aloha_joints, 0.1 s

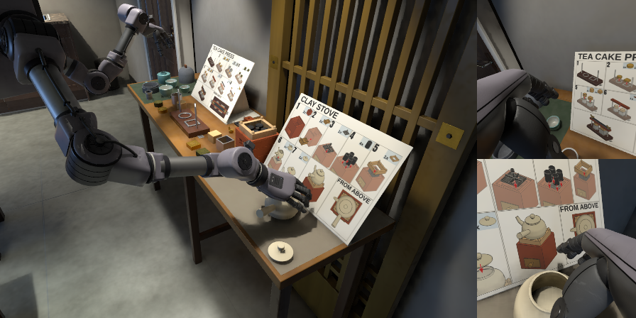R joints -15 60 82 30 -27 83, 463 -679 69, 45 22 -87, 53 -85 6, 96, tips 15 -22 118, 27 114 120, 5 117 120, -17 116 116, -42 112 97. L joints 39 -13 100 -22 -90 35, 645 210 294, 30 -24 -92, -82 -56 -12, 96, tips 15 12 123, 26 -105 124, 5 -106 125, -16 -106 122, -40 -102 103. Torso joints 778. Base. Camera -120 -1111 646, 57 62 -54, 73 -68 0
[0.685, -0.235, 1.737, -0.377, -1.578, 0.604, 1.00, 0.015, 0.012, 0.123, 0.026, -0.105, 0.124, 0.005, -0.106, 0.125, -0.016, -0.106, 0.122, -0.040, -0.102, 0.103, -0.261, 1.049, 1.425, 0.523, -0.475, 1.450, 1.00, 0.015, -0.022, 0.118, 0.027, 0.114, 0.120, 0.005, 0.117, 0.120, -0.017, 0.116, 0.116, -0.042, 0.112, 0.097, 0.778, 0.000, 0.000, 0.000]

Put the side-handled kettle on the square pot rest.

[0.685, -0.235, 1.737, -0.376, -1.578, 0.604, 1.00, 0.015, 0.012, 0.123, 0.026, -0.105, 0.124, 0.005, -0.106, 0.125, -0.016, -0.106, 0.122, -0.040, -0.102, 0.103, -0.178, 0.940, 1.338, 0.520, -0.463, 1.317, 1.00, 0.015, -0.022, 0.118, 0.028, 0.118, 0.118, 0.005, 0.116, 0.120, -0.018, 0.116, 0.116, -0.042, 0.111, 0.097, 0.778, 0.000, 0.000, 0.000]
